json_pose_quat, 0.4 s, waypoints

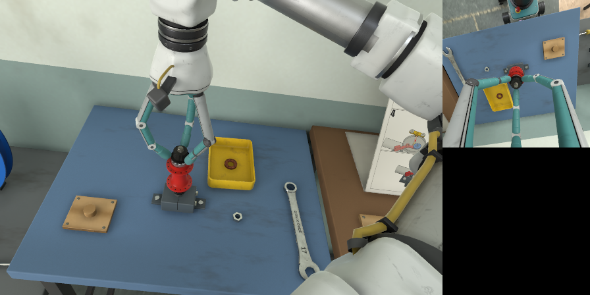R 460 -153 153, 1 0 -100, 68 73 0, 30, tips 0 -21 199, 18 11 200, -19 11 200. Camera 86 -187 554, 70 -6 -71, 2 -99 11
{"arm": {"position": [0.460, -0.153, 0.153], "rotation": [0.003, 0.368, 0.930, 0.001], "gripper": 0.030, "thumb": [0.000, -0.021, 0.199], "index": [0.018, 0.011, 0.200], "middle": [-0.019, 0.011, 0.200]}}

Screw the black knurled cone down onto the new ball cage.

{"arm": {"position": [0.460, -0.153, 0.152], "rotation": [0.003, 0.383, 0.924, -0.001], "gripper": 0.023, "thumb": [0.000, -0.017, 0.199], "index": [0.014, 0.008, 0.200], "middle": [-0.015, 0.008, 0.200]}}
